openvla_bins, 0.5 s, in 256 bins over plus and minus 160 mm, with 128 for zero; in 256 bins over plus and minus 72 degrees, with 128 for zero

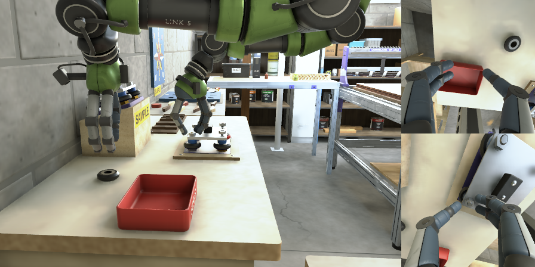R -26 -13 965, 0 97 24, 90 -11 42, 25, tips 0 -21 145, 12 21 146, -12 21 146. L -167 9 630, 1 97 24, 0 -24 97, 54, tips 0 36 145, 12 -35 146, -12 -35 146. Base. Camera 291, 0 -97 -24

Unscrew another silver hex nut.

128 129 129 128 127 127 0 128 133 126 128 124 127 128 125 127 128 128 128 128 128 128 109 128 128 128 128 128 128 128 128 128 128 128 128
